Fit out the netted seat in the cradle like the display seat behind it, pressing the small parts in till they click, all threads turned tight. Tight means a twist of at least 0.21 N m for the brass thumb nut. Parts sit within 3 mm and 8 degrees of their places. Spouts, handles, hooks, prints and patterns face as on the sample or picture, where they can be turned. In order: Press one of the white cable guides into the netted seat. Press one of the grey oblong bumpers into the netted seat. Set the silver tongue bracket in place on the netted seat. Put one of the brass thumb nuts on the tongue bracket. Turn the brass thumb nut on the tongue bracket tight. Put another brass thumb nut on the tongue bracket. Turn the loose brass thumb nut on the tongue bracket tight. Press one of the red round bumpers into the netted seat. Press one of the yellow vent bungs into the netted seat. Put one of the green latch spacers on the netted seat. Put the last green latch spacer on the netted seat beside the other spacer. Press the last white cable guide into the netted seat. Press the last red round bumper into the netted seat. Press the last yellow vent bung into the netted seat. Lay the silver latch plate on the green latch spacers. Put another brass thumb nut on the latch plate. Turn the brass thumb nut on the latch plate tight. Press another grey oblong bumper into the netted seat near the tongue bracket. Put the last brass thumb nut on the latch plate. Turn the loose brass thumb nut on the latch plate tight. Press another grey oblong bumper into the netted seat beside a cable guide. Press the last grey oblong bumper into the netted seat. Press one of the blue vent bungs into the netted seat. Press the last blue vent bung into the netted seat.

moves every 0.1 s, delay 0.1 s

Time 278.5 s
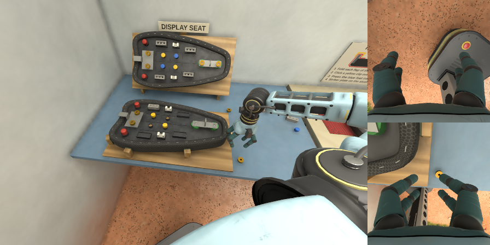C550 R560640337501600494600500509039t518472631i519528631m481528631r481472631e611553292 L427744197500600500554500584112t519566631i519434631m481434631r481566631e428615180 E471550

R523519477498460500500
R518521482499469499500
R512525489499481499500
R506526493
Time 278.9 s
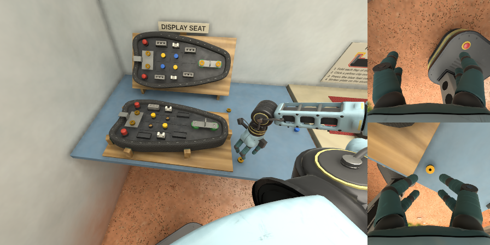C550 R566646331503600493589500546039t518472631i519528631m481528631r481472631e612552289 L427745197500600500554500584112t519566631i519434631m481434631r481566631e428615180 E471550

R502522497
R501515499500499500500
R500507499
hold
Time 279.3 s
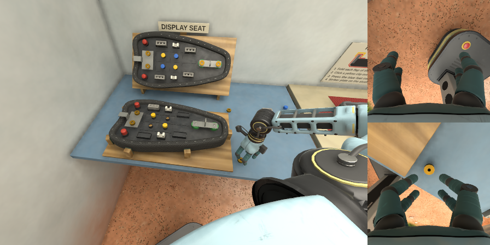C550 R568654329505600492584500553039t518472631i519528631m481528631r481472631e611553292 L427745197500600500554500584112t519566631i519434631m481434631r481566631e428615180 E471550

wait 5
R499500500
hold
hold
hold
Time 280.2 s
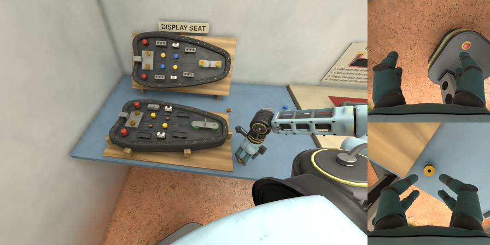C550 R568655329505600493584500554039t518472631i519528631m481528631r481472631e611553292 L427745197500600500554500584112t519566631i519434631m481434631r481566631e428615180 E471550

R501504500500496500500
R502509500500491500500
R502516500500489500500
R502520499501490500500
R502522498
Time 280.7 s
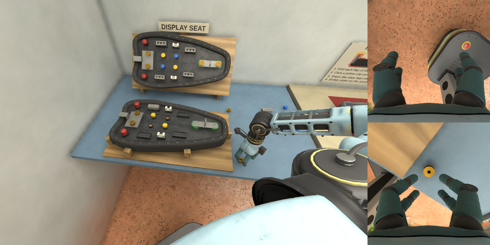C550 R568657329505600493580500559039t518472631i519528631m481528631r481472631e610554294 L427745197500600500554500584112t519566631i519434631m481434631r481566631e428615180 E471550

R501522498
R501518498500499500500
R501514498t500506500i500494500m500494500r500506500
Rt500504499i500494499m500494499r500506499
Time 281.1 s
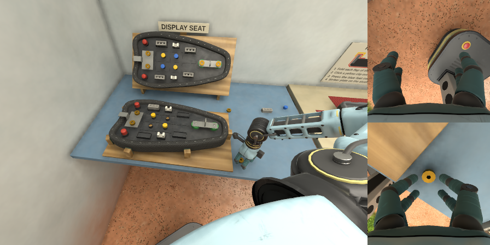C550 R569665329506600493577500564039t518472631i519528631m481527631r481472631e608557298 L427745197500600500554500584112t519566631i519434631m481434631r481566631e428615180 E471550

Rt500518494i500474490m500474490r500526491
Rt500505500i500495500m500495500r500504500
Rt500497501i500503501m500498501r500501501
Rt500507498i500488497m500495499r500505499
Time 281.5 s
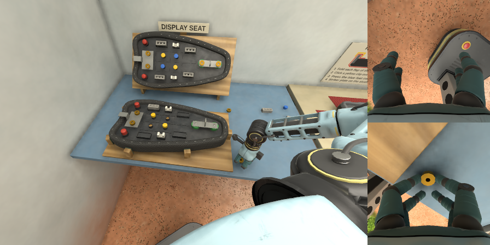C550 R569666329505600493577500564023t518480630i519518629m481511627r481488627e608557298 L427745197500600500554500584112t519566631i519434631m481434631r481566631e428615180 E471550

Rt500523490i500465481m500470483r500530484
Rt500536478i500451461m500455462r500545463
Rt500536477i500452459m500463466r500538466
Rt500534480i500453462m500466471r500534471
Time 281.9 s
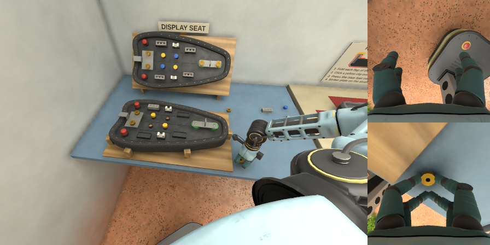C550 R569666329505600493577500564019t518482629i519517630m481504625r481495626e608557298 L427745197500600500554500584112t519566631i519434631m481434631r481566631e428615180 E471550

Rt500531482i500454464m500468473r500533473
Rt500530484i500455466m500469475r500532475
Ri500456468m500470476r500531476
Rt500529485r500530476
Rt501528486i500457470m500471478r500529478
R499496500t501527487i500458472m500472479r500528479
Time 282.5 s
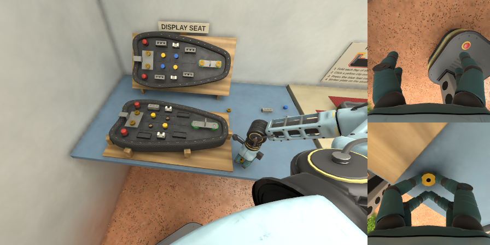C550 R569666329505600493577500564019t518482629i519517630m481504626r481495626e608557298 L427745197500600500554500584112t519566631i519434631m481434631r481566631e428615180 E471550

R499490500i500459472m500473480
R496478502500502500500t500527487i500459473r500527480
R491463505500506500500t499526488i500460474m500474481r500527481
R481452512500515500500r500526481
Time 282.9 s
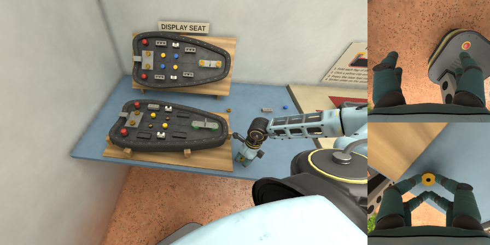C550 R568660329505600493579500562019t519482629i519517630m481504626r481495626e609555296 L427745197500600500554500584112t519566631i519434631m481434631r481566631e428615180 E471550

R468447520500526500500m500475482r500526482
R457448527500535500500t500525488i500461475
R449451532500540500500
R445454535500543500500t501525489i500462476m500476483r500525483
